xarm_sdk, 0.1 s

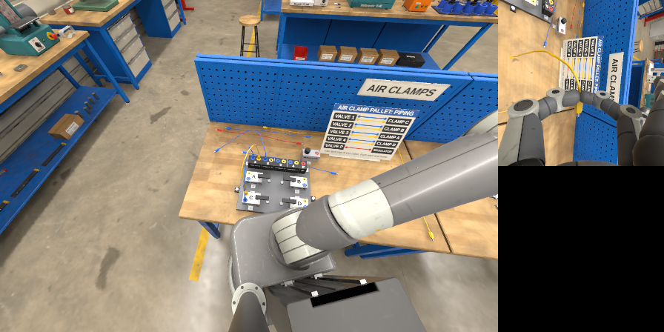R 214 -617 524, 68 18 -71, 73 -21 65, 0, tips 0 -14 159, 30 118 162, 0 7 162, -30 116 164. Base. Camera 7 143 890, 51 -10 -85, -19 -98 0
arm.set_servo_cartesian([213.8, -617.3, 523.9, 137.8, -15.8, 87.8])
arm.set_gripper_position(0)
arm.move_thumb(0.0, -13.7, 158.9)
arm.move_index(30.3, 118.3, 161.8)
arm.move_middle(0.0, 6.5, 161.7)
arm.move_ring(-30.3, 116.3, 164.2)
base.move(0.0, 0.0, 0.0)

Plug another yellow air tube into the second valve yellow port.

arm.move_thumb(0.0, -8.8, 156.0)
arm.move_index(30.3, 118.0, 162.0)
arm.move_middle(0.0, -1.5, 156.6)
arm.move_ring(-30.3, 120.4, 160.6)
